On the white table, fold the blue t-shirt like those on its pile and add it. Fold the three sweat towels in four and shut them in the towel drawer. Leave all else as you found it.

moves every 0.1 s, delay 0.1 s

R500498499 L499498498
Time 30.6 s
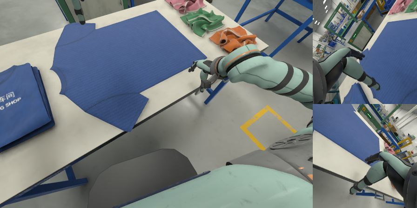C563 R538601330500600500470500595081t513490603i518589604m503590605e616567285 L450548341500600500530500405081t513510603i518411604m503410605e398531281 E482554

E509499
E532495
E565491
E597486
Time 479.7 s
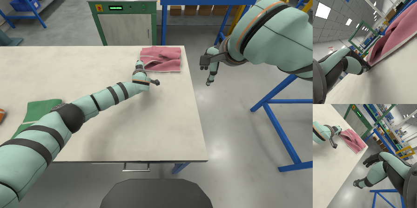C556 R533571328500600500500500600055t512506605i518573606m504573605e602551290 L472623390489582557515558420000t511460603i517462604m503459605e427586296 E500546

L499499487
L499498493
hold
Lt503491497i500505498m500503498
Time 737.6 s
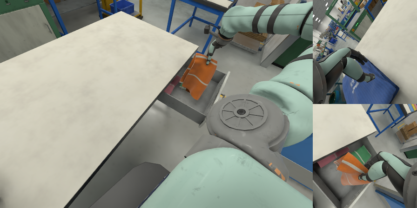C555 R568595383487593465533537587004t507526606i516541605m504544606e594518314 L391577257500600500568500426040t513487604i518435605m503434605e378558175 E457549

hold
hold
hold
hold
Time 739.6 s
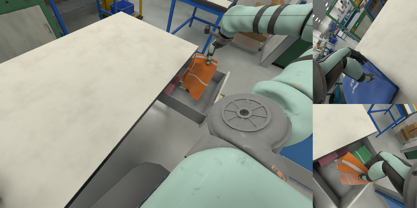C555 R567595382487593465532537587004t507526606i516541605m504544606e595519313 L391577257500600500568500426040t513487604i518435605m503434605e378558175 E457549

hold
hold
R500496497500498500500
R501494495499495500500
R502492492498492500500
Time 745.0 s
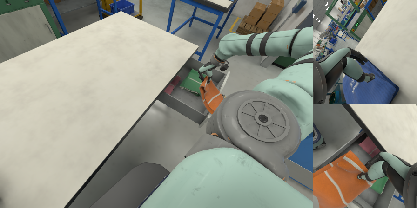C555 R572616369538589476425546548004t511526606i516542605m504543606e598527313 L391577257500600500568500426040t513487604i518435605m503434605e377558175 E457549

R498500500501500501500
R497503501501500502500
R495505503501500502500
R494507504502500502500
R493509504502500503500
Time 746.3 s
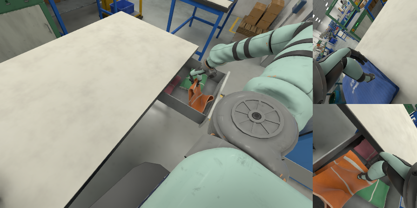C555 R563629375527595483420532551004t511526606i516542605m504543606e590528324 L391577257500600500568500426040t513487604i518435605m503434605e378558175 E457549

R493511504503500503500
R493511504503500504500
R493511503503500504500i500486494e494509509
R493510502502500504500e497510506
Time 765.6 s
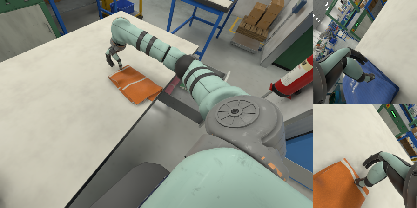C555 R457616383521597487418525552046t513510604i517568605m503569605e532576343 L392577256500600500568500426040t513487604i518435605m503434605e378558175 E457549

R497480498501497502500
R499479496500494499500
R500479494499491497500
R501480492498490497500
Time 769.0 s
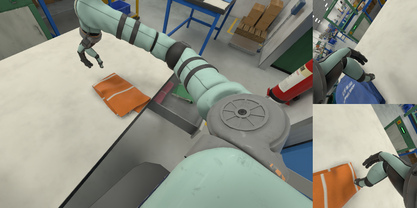C555 R443596358530595491409531529046t513510604i517568605m503569605e522566345 L392577256500600500568500426040t513487604i518435605m503434605e378558175 E457549

R492497488e489504495 B502485500
R492498489e490502496 B502486500
R492499491 B501487500
R492499490 B501488500
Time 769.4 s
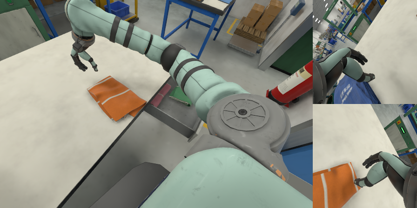C555 R438597353529595491409531529046t513510604i517568605m503569605e517567344 L391577257500600500568500426040t513487604i518435605m503434605e378558175 E457549

R494498490500499500500 B501489500
R495498492 B501491500
R496498493 B501492500
R496498494 B501493499
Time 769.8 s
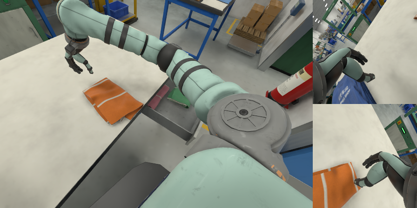C555 R435597350530595491409531528046t513510604i517568605m503569605e514567343 L392577256500600500568500426040t513487604i518435605m503434605e378558175 E457549

R497499495 B501494500
R498499496 B500496500
B500498500
hold
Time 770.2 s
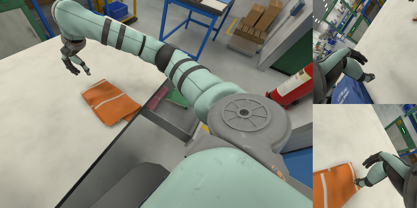C555 R433597348530595491409531528046t513510604i517568605m503569605e513567342 L392577256500600500568500426040t513487604i518435605m503434605e378558175 E457549

hold
hold
hold
hold
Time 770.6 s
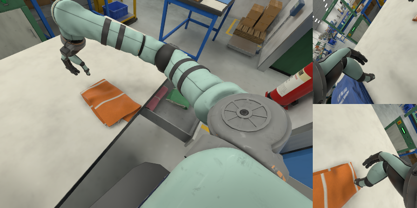C555 R433597348530595491409531528046t513510604i517568605m503569605e513567342 L392577257500600500568500426040t513487604i518435605m503434605e378558175 E457549

R501499499500499500500m500499500 L505500502501502501500t500505500i500494500m500495500
R500501499500498501500 L509501505503505501500t500511500i500489500m500489500
R499502499501497501500 L513503509504508502500t500514500i500486500m500486500
R498503499501496501500 L516505511505511503500t500511500
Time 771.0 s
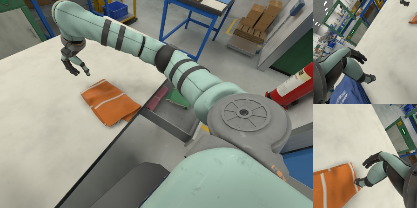C555 R433598348529595492408530526046t513510604i517568605m503568605e513567342 L394578258499600503564503423053t513493605i518427605m503428605e378560176 E457549

R498504499501496501500 L518507513506513503500i500494500
R498504498501496501500 L519508514506514503500i500498500e507534513
R498504498501495502500 L521508515506515504500e512543517
R498505498502495502500 L520508515507515504500e532575533
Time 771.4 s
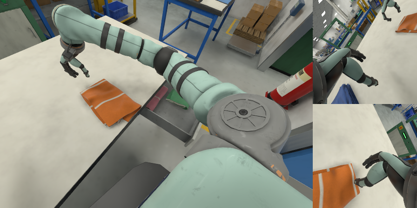C555 R432600347528596495406529520046t513510604i517568605m503568605e512569341 L402581265496599512546513412070t513502604i518419605m503420605e380571180 E457549

R499505498502495501500 L519508515507514503500e559597549
R499505498501495501500 L517510514506513503500e565579543
R498504498501495502500 L517510513506513503500e551547523
R498504497501496501500 L516510512506514502500e536529509
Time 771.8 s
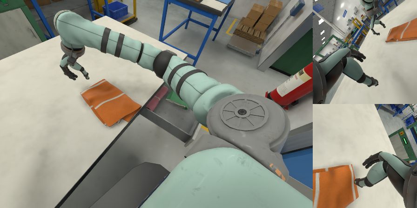C555 R430603347526596500404526514046t513510604i517568605m503568605e512572340 L409586272495597523525524406070t513502604i518419605m503420605e400605196 E457549

R498504496501496501500 L514510512506515501500
R497505496501496501500 L513511512506515500500
R501498499500501500500 L500499499500500500500
hold
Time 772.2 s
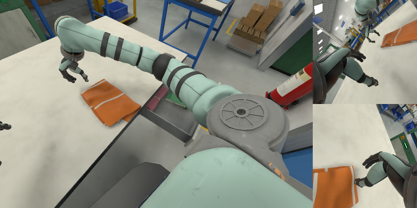C555 R429605346525597502404525509046t513510604i517568605m503568605e511574339 L412588275497596528514528405070t513502604i518419605m503420605e409612199 E457549

L500498499
hold
hold
Le497498498
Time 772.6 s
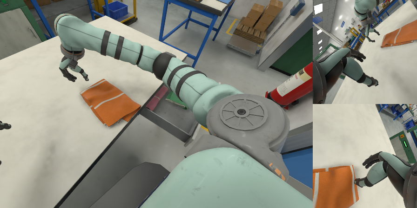C555 R429604346525597501404525511046t513510604i517568605m503568605e511573340 L412588275497596528514528405070t513502604i518419605m503420605e409612199 E457549

R500498500 Le481487485
Le464472473
Le459463470
Le461457472
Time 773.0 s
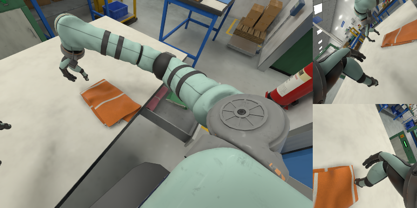C555 R429604346525597501404525511046t513510604i517568605m503568605e512573340 L412588275496596528514528405070t513502604i518419605m503420605e401606193 E457549

Le465453475
Le470450479
Le475448483
Le480448487
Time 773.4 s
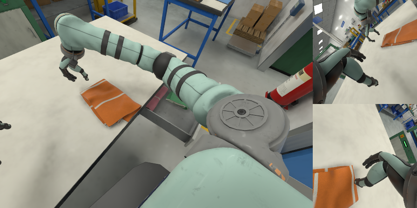C555 R429604346525597501404525511046t513510604i517568605m503568605e512573340 L412588275496596528514528405070t513502604i518419605m503420605e386585182 E457549

Le484449491
Le488451494
Le493462497
hold
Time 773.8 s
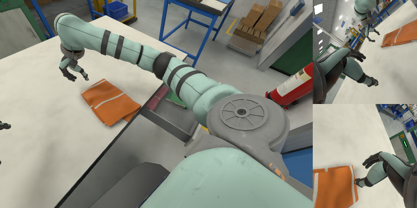C555 R430604346526597501404525511046t513510604i517568605m503568605e512573340 L412588275496596528514528405070t513502604i518419605m503420605e378563178 E457549

hold
hold
R500500499500499500500 L503500503500501500500
R500501498 L506502506501503500500
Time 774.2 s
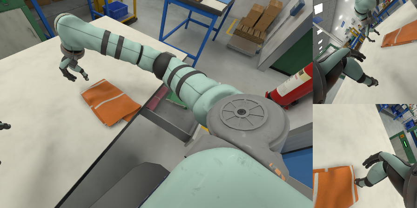C555 R429604346526597502404525510046t513510604i517568605m503568605e512573340 L412588275497596528514528405070t513502604i518419605m503420605e378558178 E457549

R500502498500498500500 L508504510502504501500
R499503498501497501500 L510505513502504501500
R498504498501497501500 L512506516501506500500
R498505497501496501500 L513507518502506500500
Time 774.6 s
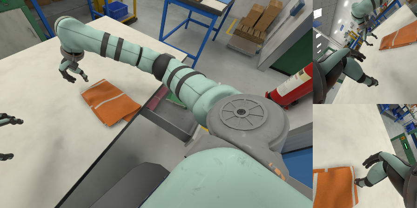C555 R428606345525597503403525507046t513510604i517568605m503568605e511574339 L417591282499595530506530405070t513502604i518419605m503420605e378565185 E457549

R498505497501496501500 L514507518502506500500
R499505497501496501500 L514507517502506501500
R499505497501497501500 L512506515502506501500
R499504497500497500500 L511506514502506500500
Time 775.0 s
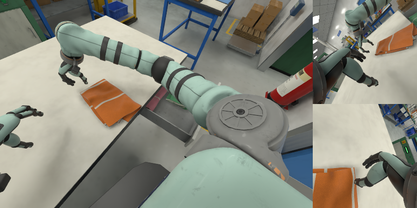C555 R427609344523597506403523502046t513510604i517568605m503568605e511576338 L422595289501595532498532405070t513502604i518419605m503420605e379570191 E457549

R499502498500497500500 L509504511502504500500
R499501498 L506502507501502500500
L504500503
hold
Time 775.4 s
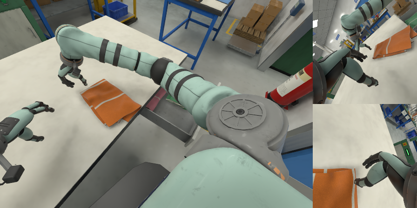C555 R426610344523597507403523499046t513510604i517568605m503568605e510577337 L425597293502594534493534406070t513502604i518419605m503420605e380574196 E457549

hold
L503500502501503500500
R501499499500499501500 L504503505502505500500
R501500499 L506505507503507499500
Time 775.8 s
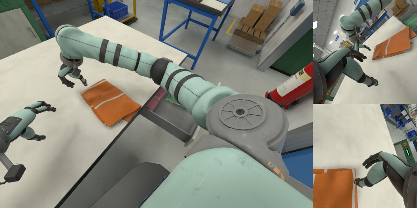C555 R426610344523597507403523499046t513510604i517568605m503568605e510577338 L425597294503594535490535407070t513502604i518419605m503420605e380574197 E457549

R501501499 L509506509504509499500
R500502498500499501500 L510508512504510499500
R500503498 L510509513505511499500
R501504499500499500500 L510509513505512499500
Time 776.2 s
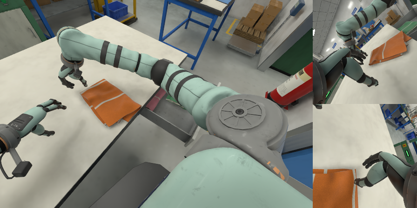C555 R426612343521597507402522497046t513510604i517568605m503568605e511578337 L429601299510592539478540411070t513502604i518419605m503420605e381576198 E457549

R501504499500498500500 L511509513505512499500e499494513
R501504499500499501500 L512509513504512498500e499492515
R502505499 L511509513503511498500e500491518
R502506499 L511509513503510499500e499486521
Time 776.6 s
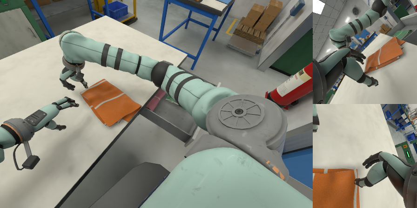C555 R426614343521598507402521496046t513510604i517568605m503568605e511580337 L434606306520589542463547419070t513502604i518419605m503420605e381575204 E457549

R502507499 L511509513503510499500e499481525
R502508499 L511509513502510499500e499474528
R502509499 L510508512502509499500e502479527
R502509499 L508508512502508499500e507503518
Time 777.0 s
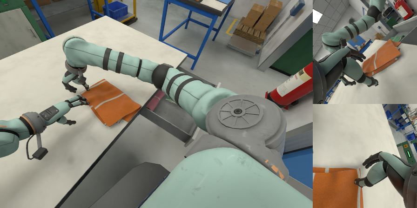C555 R427619343521598507402521496046t513510604i517568605m503568605e512582335 L439611312529586542451551429070t513502604i518419605m503420605e381566216 E457549

R502508499 L509507511502507499500e512527509
R502506499 L509504507501507499500
R502504499 L506503504501505500500
L504501502
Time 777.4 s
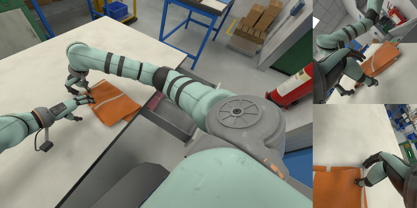C555 R427623343521598507402521496046t513510604i517568605m503568605e513584335 L442614316533585540446552434070t513502604i518419605m503420605e385574219 E457549

R501500500
L501498499500500500500
hold
Rt500503500i500498500m500498500
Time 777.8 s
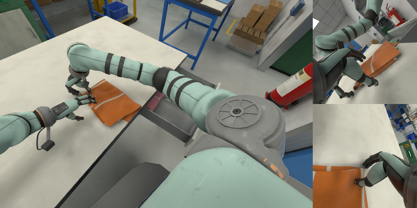C555 R427623343521598507402521496045t513510604i518568605m503568605e513584335 L442615317534585540445553435070t513502604i518419605m503420605e386577219 E457549

R502499499501499499500t500505500i500495500m500495500
R503499499501499498500
R504499500500500497500t500505500i500495500m500495500
R504499500500500496500t500504500i500495500m500495500
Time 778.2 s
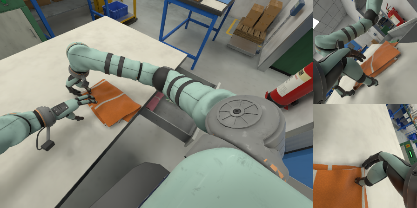C555 R428623343523597508403523495038t513514604i518564605m503564605e513584335 L442615317534585540445553435070t513502604i518419605m503420605e386577219 E457549

R503499499500500496500t500504500i500495500m500495500
R503499499500500495500t499503500i500495500m500495500
R503499499501500494500t500503500i500495500m500495500
R503499500501500494500t500503500i500496500m500495500
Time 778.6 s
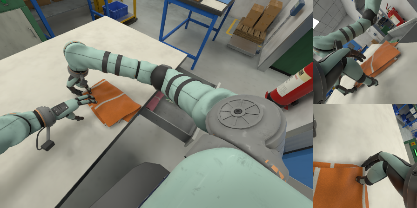C555 R429623343530595508405530495028t513518604i517558605m503558605e511582335 L442615317534585540445553435070t513502604i518419605m503420605e386577219 E457549

R503499500500500493500t500504500i500496500m500495500
R503499499500500491500i500496500m500495500
R503499499501500489500t500504500i500496500m500495500
R502499499501500488500t500504500i500496500m500495500
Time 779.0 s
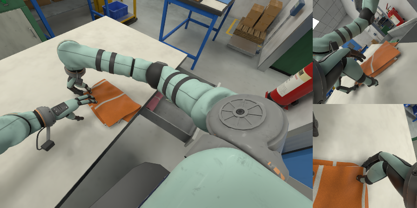C555 R431623343541591509409542495019t513521604i517553605m503552605e507579335 L442615317534585540445553435070t513502604i518419605m503420605e386577219 E457549

R503499499501500492500t500504500i500496500m500495500
R503498499t500504500i500496500m500495500
R503497500500500500500t500504500i500495500m500495500
Rt500505500i500495500m500495500
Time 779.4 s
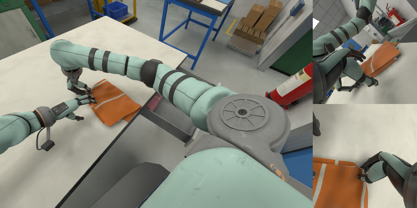C555 R432623343550586509414551496010t513525604i517549605m503546605e502577334 L442615317534585540445553435070t513502604i518419605m503420605e386576219 E457549

R501498499t500505500i500495500m500494500
Rt500505500i500494500m500494500
R501497499t500506500i500494499m500494499
R501497499t500508499i500493498
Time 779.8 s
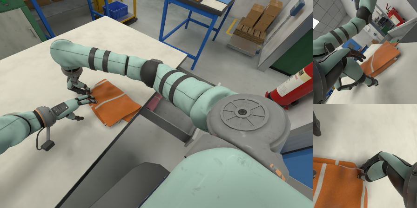C555 R432623343550586509414550496004t512526605i518545606m503542607e502576334 L442615317534585540445553435070t513502604i518419605m503420605e386576219 E457549

R501497499t501507498i500496499
R501497499t501514496i499491497m501493497
Rt502520493i498487495m501491495
Rt502522492i498486494m501491495
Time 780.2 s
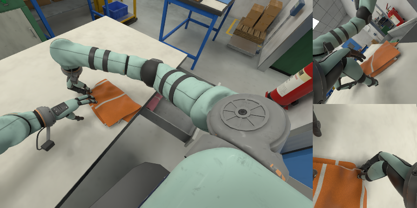C555 R432622343550586509414550496003t512527606i518543606m503541607e502576334 L442615317534585540445553435070t513502604i518419605m503420605e386576219 E457549

hold
hold
hold
R501496499
R501493500
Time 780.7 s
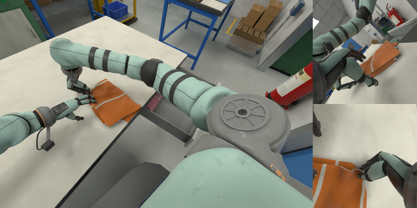C555 R432622343550586509414550496002t512527606i519542605m501541607e502576334 L442615317534585540445553435070t513502604i518419605m503420605e386576219 E457549

R502491501
R503489501
R503487501499501500500
R504486501
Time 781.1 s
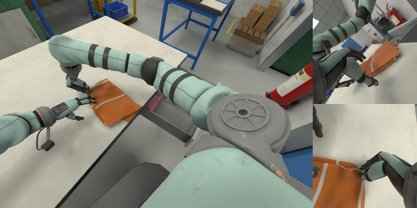C555 R432619344550586509414550496002t512527606i519542605m501541607e503575335 L442615317534585540445553435070t513502604i518419605m503420605e386576219 E457549

R504486501499500500500
R504486501
R505486501499499500500
R505486501
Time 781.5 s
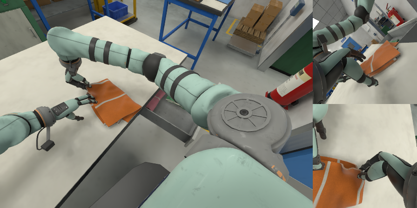C555 R434614345550586508414550495002t512527606i519542605m501541607e504572336 L442615317534585540445553435070t513502604i518419605m503420605e386576219 E457549

R505488501499499500500
R505489501
R505491500500499499500
R504493500
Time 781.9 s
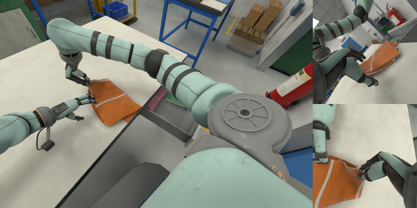C555 R435609345549587507414550493002t512527606i519542605m501541607e505570338 L442615317534585540445553435070t513502604i518419605m503420605e386576219 E457549

Rt502522492
hold
hold
hold
L501501501501501500500t500497500i500503500m500503500
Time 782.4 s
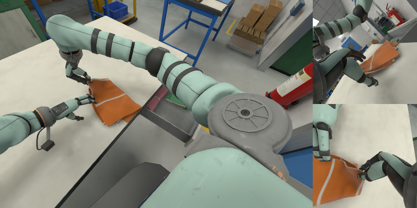C555 R436607346550586508414551493002t512527606i519542605m501541607e506569338 L442615317534585540445553435070t513502604i518419605m503420605e386576219 E457549

L501504503501501499500t500491500i500509500m500509500
L502506504t500488500i500513500m500512500
L502505504501500500500t500488500i500512500m500512500
L502504504501500500500t500489500i500512500m500512500
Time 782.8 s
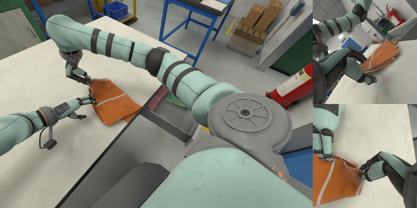C555 R436607346550586508414551493002t512527606i519542605m501541607e506569338 L442617319535584541445554436051t513493605i518429605m503429605e388580220 E457549

L502503505501500499500t500491500i500505500m500505500
L501503505t500497500i500505500m500505500
L502503505501501499500t500497500
R501498499 L502502505t500500499i500501500m500501500
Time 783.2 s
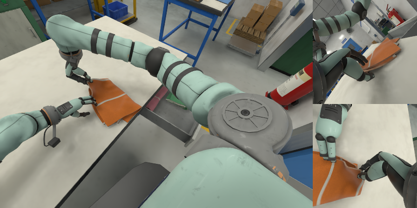C555 R436607346550586508414551493002t512527606i519542605m501541607e506569338 L443619321536583542445555437034t513484605i518438605m503438605e391584221 E457549

L502502505501500500500t500493499i500504499m500502499
L501502505501500500500t500499500i500501500m500501500
L501501506501500499500t500495500i500504500m500502500
L502501506t500502501i500498501m500499501
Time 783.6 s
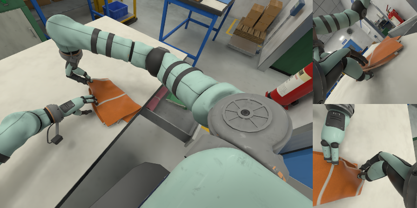C555 R436607346550586508414551493002t512527606i519542605m501541607e506569338 L443621324538582542445557438029t513481604i518440605m504439605e394588223 E457549

L503501506501501500500t500501500i500499500m500500501
L503500506
L504498506501500500500
L505498507501500499500m500500499
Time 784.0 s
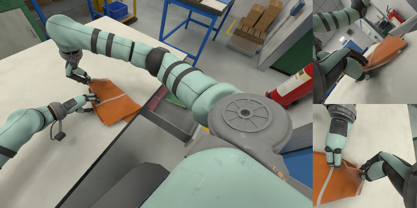C555 R436607346550586508414551493002t512527606i519542605m501541607e506569339 L444622327539582543445557439029t513481604i518440605m503439606e397590225 E457549

L505498507
L506498505
L507498503501500500500
hold
